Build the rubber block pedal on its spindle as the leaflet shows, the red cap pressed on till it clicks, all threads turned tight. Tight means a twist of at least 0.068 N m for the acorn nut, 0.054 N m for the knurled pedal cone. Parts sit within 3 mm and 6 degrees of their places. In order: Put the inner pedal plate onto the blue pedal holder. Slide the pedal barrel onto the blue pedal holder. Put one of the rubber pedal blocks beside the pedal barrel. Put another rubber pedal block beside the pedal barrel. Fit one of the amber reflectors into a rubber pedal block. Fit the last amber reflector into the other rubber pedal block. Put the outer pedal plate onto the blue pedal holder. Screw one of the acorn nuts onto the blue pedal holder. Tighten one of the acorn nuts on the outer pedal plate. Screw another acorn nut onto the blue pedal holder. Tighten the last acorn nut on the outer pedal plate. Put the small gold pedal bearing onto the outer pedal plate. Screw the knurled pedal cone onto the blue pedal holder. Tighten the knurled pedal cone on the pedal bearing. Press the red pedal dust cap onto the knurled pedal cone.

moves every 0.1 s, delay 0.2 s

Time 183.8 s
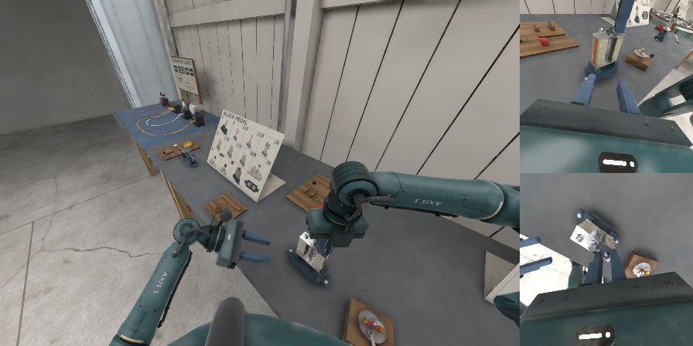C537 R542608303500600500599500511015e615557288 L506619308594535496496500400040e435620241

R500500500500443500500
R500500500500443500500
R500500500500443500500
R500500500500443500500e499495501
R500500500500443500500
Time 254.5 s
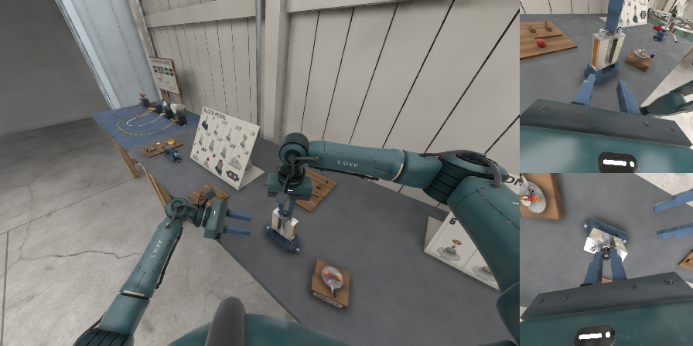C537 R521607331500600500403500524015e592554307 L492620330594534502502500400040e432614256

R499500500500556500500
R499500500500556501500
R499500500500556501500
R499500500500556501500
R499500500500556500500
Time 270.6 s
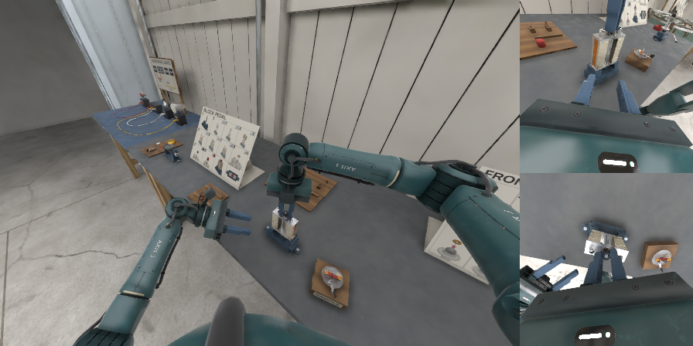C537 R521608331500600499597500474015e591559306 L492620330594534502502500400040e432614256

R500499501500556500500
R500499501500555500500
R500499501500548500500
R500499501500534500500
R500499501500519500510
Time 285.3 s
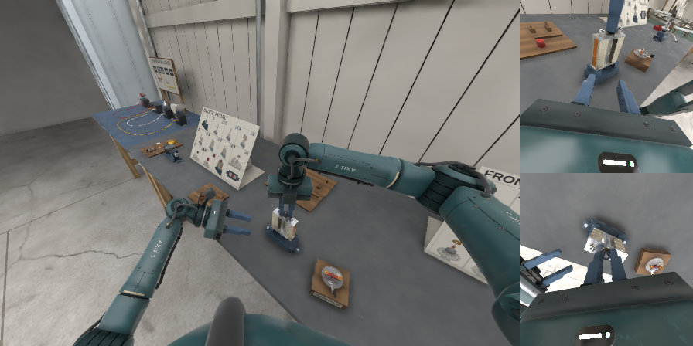C537 R521607331500600499599500487015e591560306 L492620330594534502502500400040e432614256

R500500501500513500500
R500500501500512500500
R500500501500511500500
R500500501500510500500
R500500501501510500500
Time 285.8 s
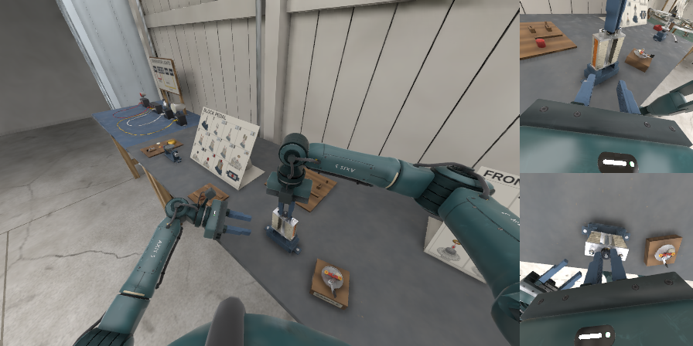C537 R521608331500600499593500463015e591561306 L492620330594534502502500400040e432614256

R500500501501510500500
R500500501500510500500
R500500501500509500500
R500500501500509500500
R500500501500510500500
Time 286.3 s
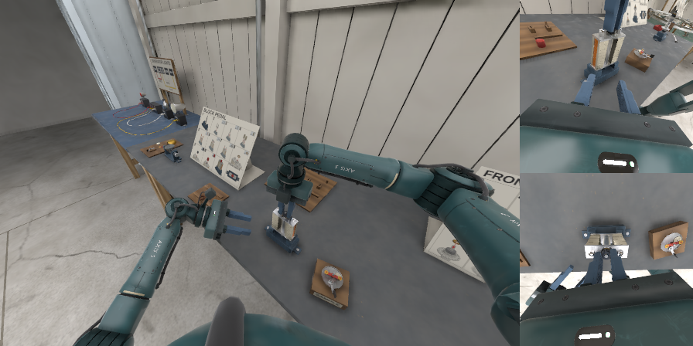C537 R521608331500600499585500447015e591561306 L492620330594534502502500400040e432614256

R500500501500510500500
R500500501500509500500
R500500501500510500500
R500500500501510500500
R499500500501510500500
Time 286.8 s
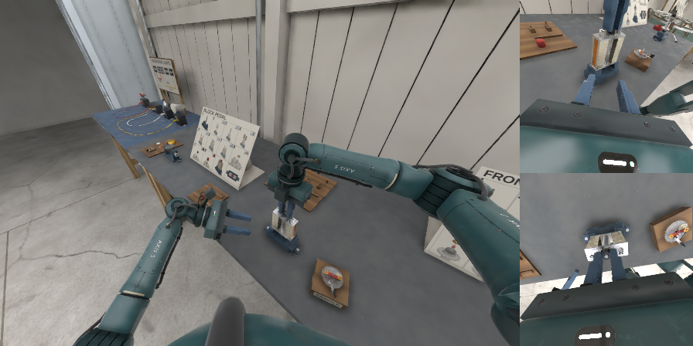C537 R521608331500600499575500433015e591562306 L492620330594534502502500400040e432614256

R499500500500510500500
R499500500500510501500
R499500500500509501500
R500500501500507500500
R500500501500504500500
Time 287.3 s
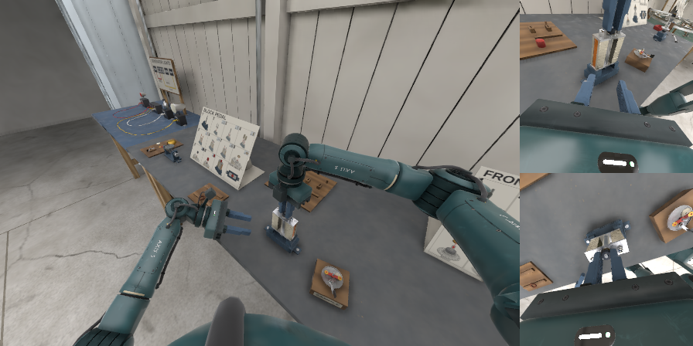C537 R521608331500600500562500421016e591562306 L492620330594534502502500400040e432614256

hold
hold
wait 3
R500500500500500500510
R500500500500500500504
hold
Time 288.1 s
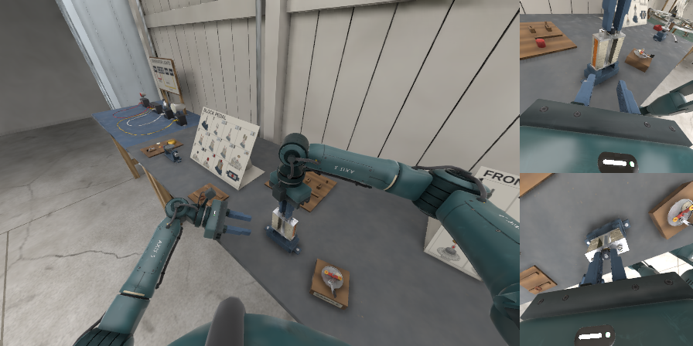C537 R521608331500600499558500418015e591563306 L492620330594534502502500400040e432614256

hold
R500500500
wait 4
R500489500
R500479501
R502477504502496499500
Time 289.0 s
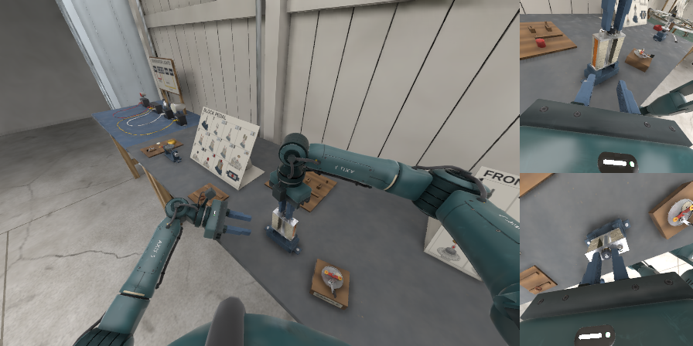C537 R521607331500600499558500418019e591562306 L492620330594534502502500400040e432614256

R504482509503492498500
R507489515505488497500
R508496520506485496523
R510501522506483495500
R509502522506483495500
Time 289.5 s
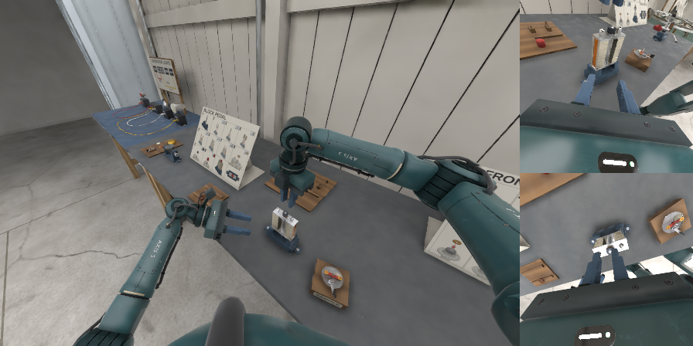C537 R523598335502600504566502425019e590558307 L492620330594534502502500400040e432614256

R509502521507484495500
R509502521507484496500
R509503521507483496500
R509504521507483495500
R508505521507484495500
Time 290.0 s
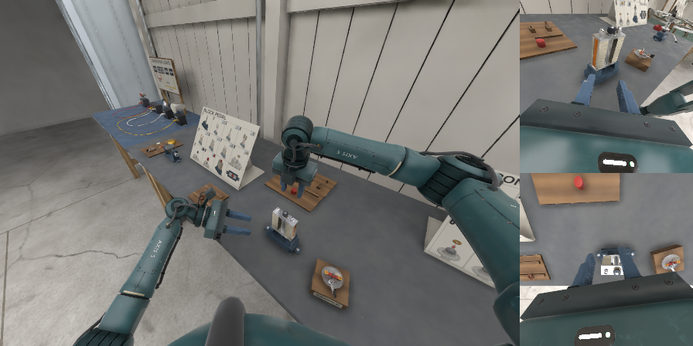C537 R528599346507598517586502449042e591556307 L492620330594534502502500400040e432614256

R508506521507484496500
R508508521507484498500
R507510521508484499500
R506511521508483500500
R506511520508483501500e513502492
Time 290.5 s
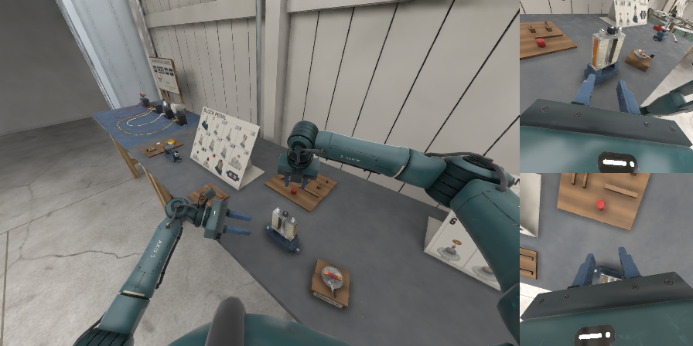C537 R532602358507595531597501477042e594555305 L492620330594534502502500400040e432614256

R507513520508484501500
R507514521508484501500
R506516521508483501500
R506517522508483501500
R507519523508483501500
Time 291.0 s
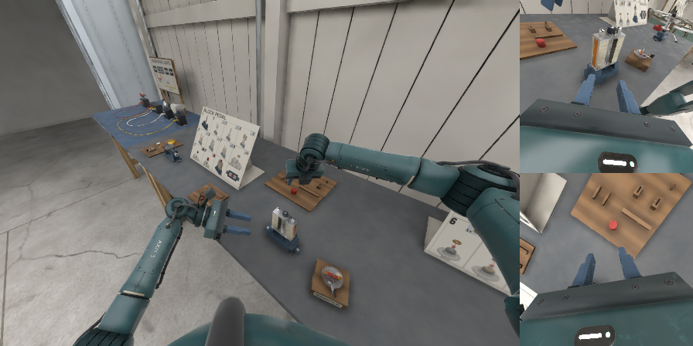C537 R535609369494589545600503507042e600558302 L492620330594534502502500400040e432614256

R508521524508484501500
R507519521507485501500
R505517517507486501500
R504515512
R504514509502497500500
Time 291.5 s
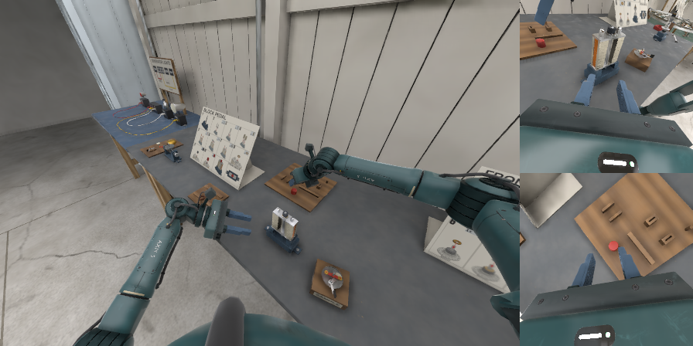C537 R539619381478582553593501537042e602562299 L492620330594534502502500400040e432614256

R501509505
R500504502500500500500
hold
hold
R499506503
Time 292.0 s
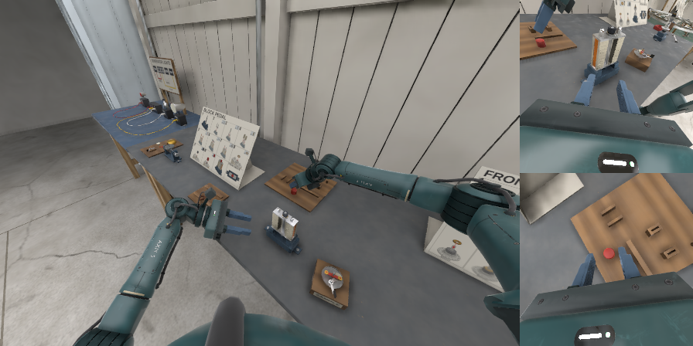C537 R540624385474580554590500544042e601565299 L492620330594534502502500400040e432614256

R499513506
R498518508
R497520507
R498519504
R499515502
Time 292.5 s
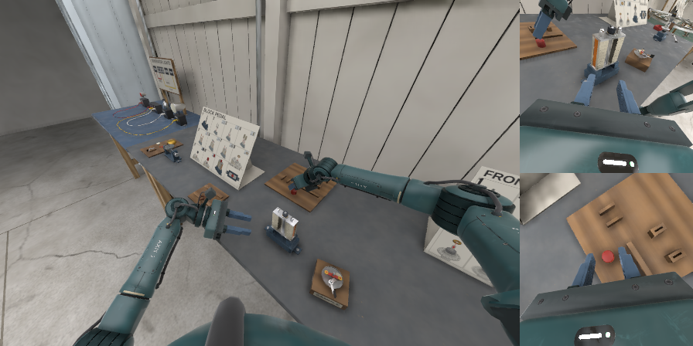C537 R540630387474580554590500544042e599567300 L492620330594534502502500400040e432614256

R500512501
R500509500
hold
R501501500
R500500500500500500460
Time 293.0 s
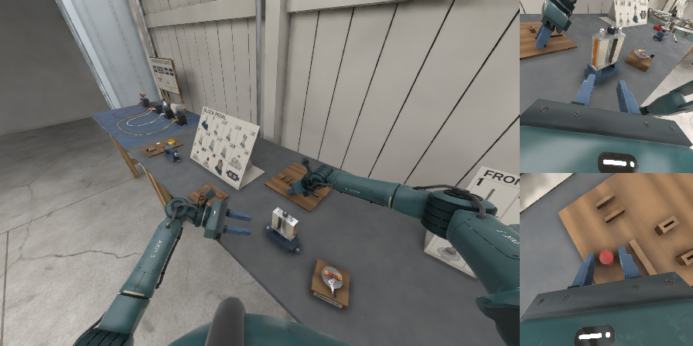C537 R539637388474580554590500544042e596571300 L492620330594534502502500400040e432614256

R500500500500500500460
R500500500500500500460
R500500500500500500467
hold
hold
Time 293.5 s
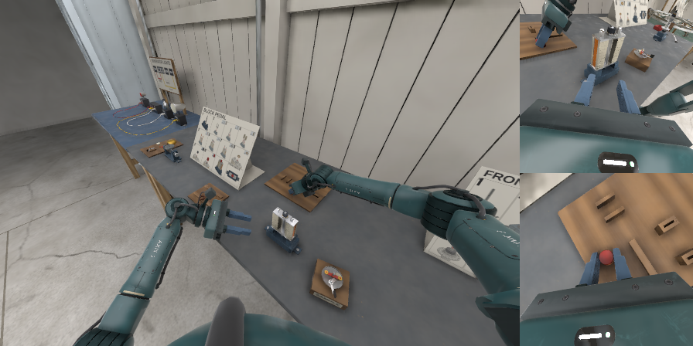C537 R539637388474580554590500544025e596571300 L492620330594534502502500400040e432614256

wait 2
R500486500
R500471499e508484501
R499460495500499500500
R496458487499498500500
R492459477499496500500
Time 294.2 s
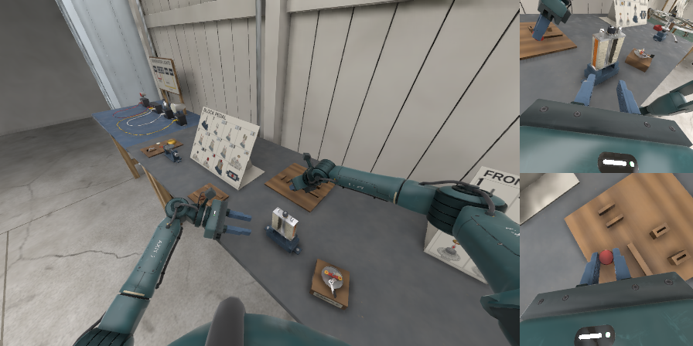C537 R539629388474580554590499544024e597568300 L492620330594534502502500400040e432614256

R489462469500493500500
R487464463500492500500
R486465460500492500500
R485470458499492500500
R485474457499492500500
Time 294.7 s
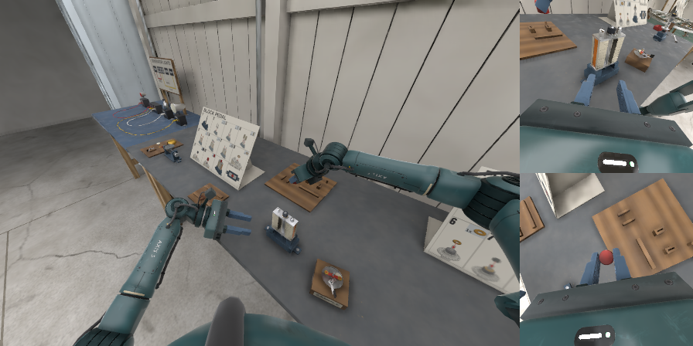C537 R534608373469580551585499553024e607559296 L492620330594534502502500400040e432614256

R484481457499492501500e511490491
R484487456500491501500
R484494454500490501500
R484498454499490501500
R485504458499491501500
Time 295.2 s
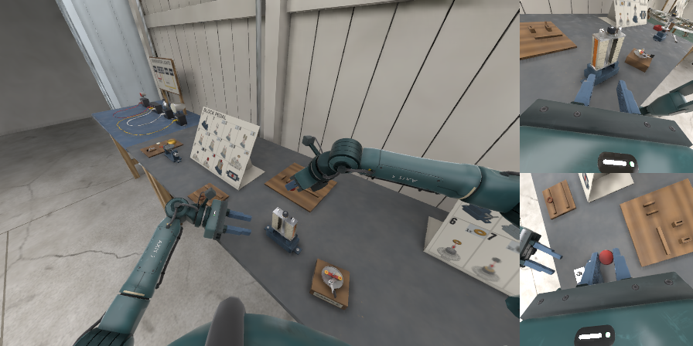C537 R526597350461580546576500565024e614554291 L492620330594534502502500400040e432614256

R487508465499493500500
R492511478500496500500
R496511489
hold
R500502499
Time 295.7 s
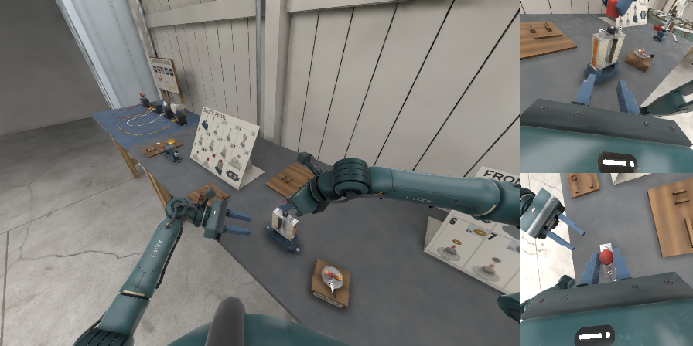C537 R521600333455580541568500573024e616556288 L492620330594534502502500400040e432614256

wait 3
R500503500
R500505500
R500505500
R500505500500500501500
R500505500
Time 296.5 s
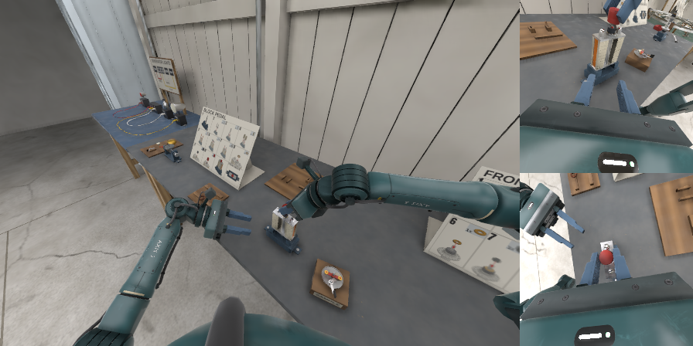C537 R520602332455580541568501574024e616557287 L492620330594534502502500400040e432614256

R501506500
R500507500
R500507500
R500505500
hold
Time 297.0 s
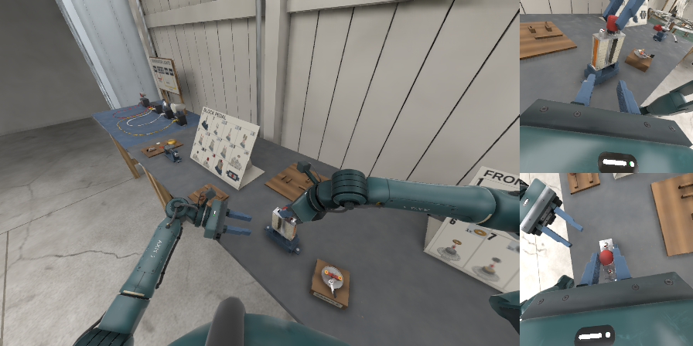C537 R520605332454579541568501574024e616558287 L492620330594534502502500400040e432614256

hold
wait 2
R500500501
R499501501
hold
hold
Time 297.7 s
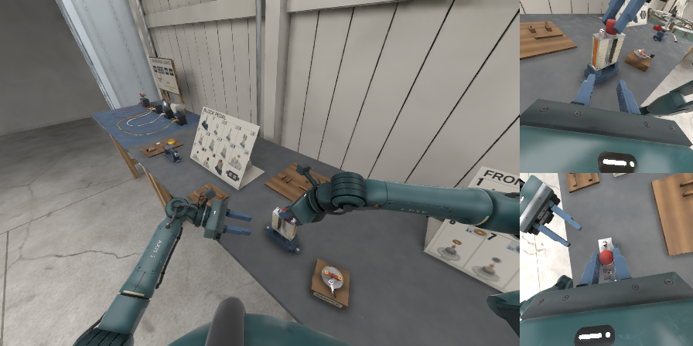C537 R520607332455579541568501573024e616559286 L492620330594534502502500400040e432614256

hold
R500501499
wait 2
R501500500
R501501501e499496501
hold
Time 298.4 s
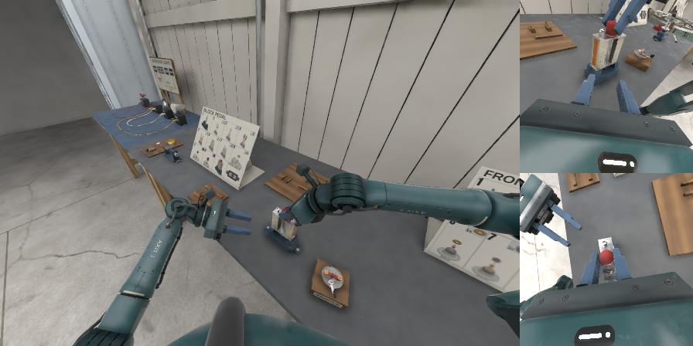C537 R520607332454579541568501574024e616559287 L492620330594534502502500400040e432614256

R499501501
R500502500
R500504500
R500505500
R500507500
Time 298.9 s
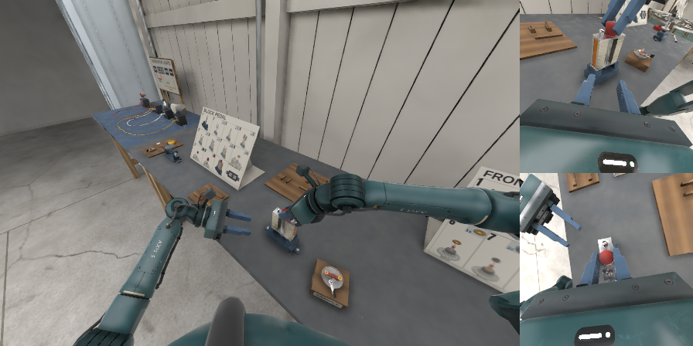C537 R520608332454579541568501574024e616558287 L492620330594534502502500400040e432614256

R500508499
R500508500
R500508500499500499500
R500501501
R500501501499500500500
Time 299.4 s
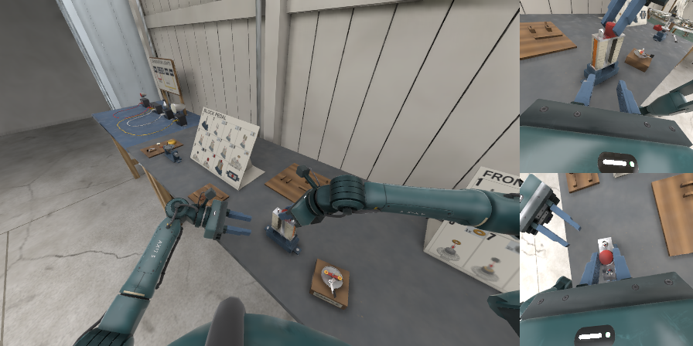C537 R520608333454578542568501574024e616559287 L492620330594534502502500400040e432614256

hold
R500501500
hold
hold
R500499500500500499500
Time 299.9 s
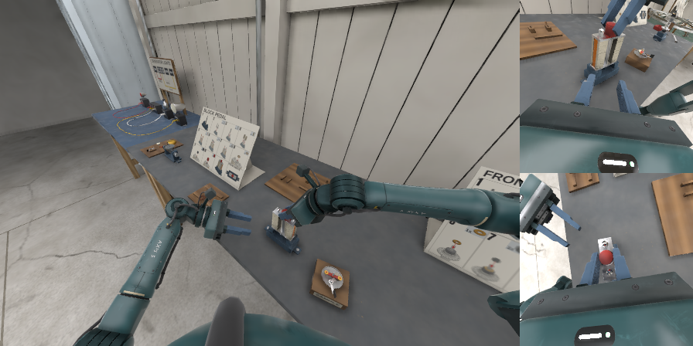C537 R520608332454579541568501574024e616559287 L492620330594534502502500400040e432614256

R500498500
hold
hold
hold
R500498500500500500500
hold
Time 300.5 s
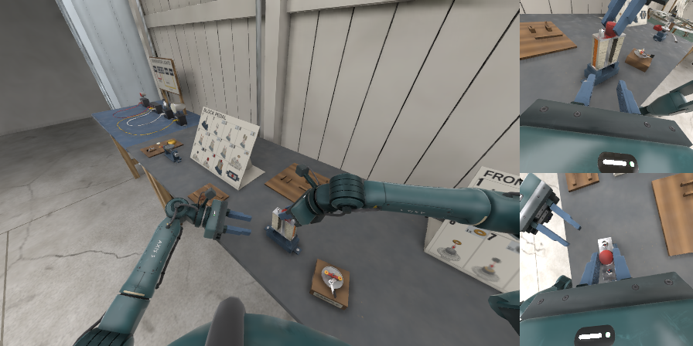C537 R520608332455579541568501574024e616559287 L492620330594534502502500400040e432614255

hold
hold
R500500500
hold
hold
hold
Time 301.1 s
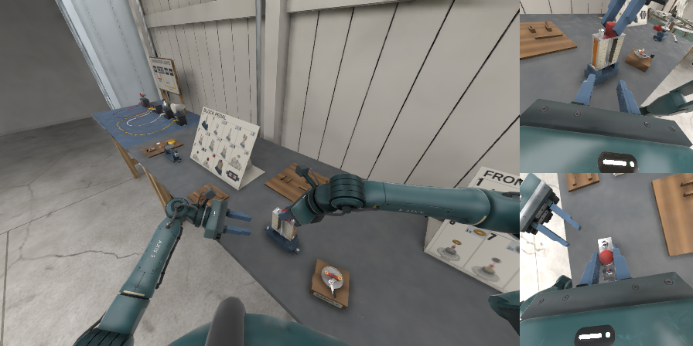C537 R520608332455579541568501574024e616559287 L492620330594534502502500400040e432614256

R500500500
hold
hold
hold
R500500500500500500512
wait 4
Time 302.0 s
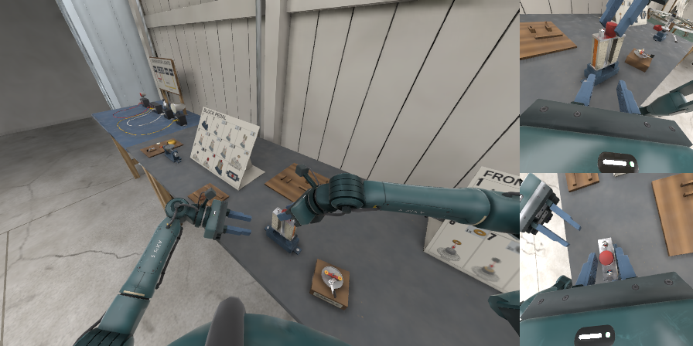C537 R520608332455579541568501574034e616559287 L492620330594534502502500400040e432614256

hold
R500489500 L497498500
R500478499 L493496500
R498469497 L489493500
R495465494 L488492500
R490462489 L487491500
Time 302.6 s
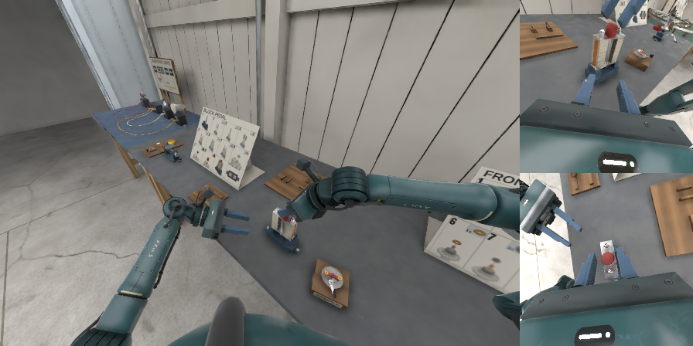C537 R520602332455579541568501574036e616557287 L490619330594534502502500400040e431614256

R486462485 L487492500
R484462482e489482514 L487492500
R484463482 L488492499
R486469485 L490493499
R489478488 L492495500
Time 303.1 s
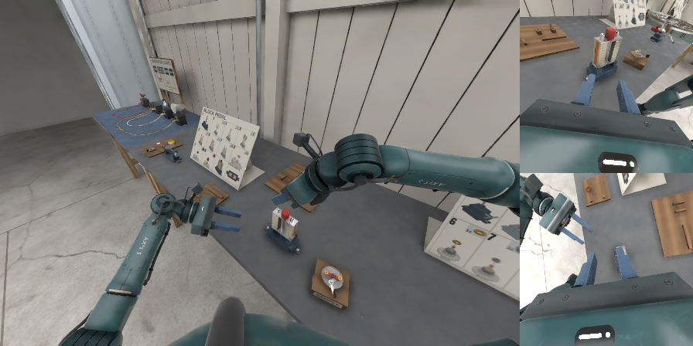C537 R515584326455579541568501574036e613550292 L484615330594534502502500400040e427613256

R494488494
hold
hold
hold
L500500500
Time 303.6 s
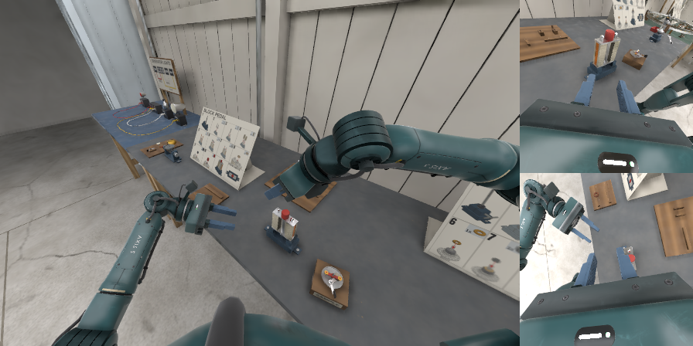C537 R510574321455579541568501574036e608545296 L480613330594534502502500400040e425612256

hold
hold
hold
hold
hold
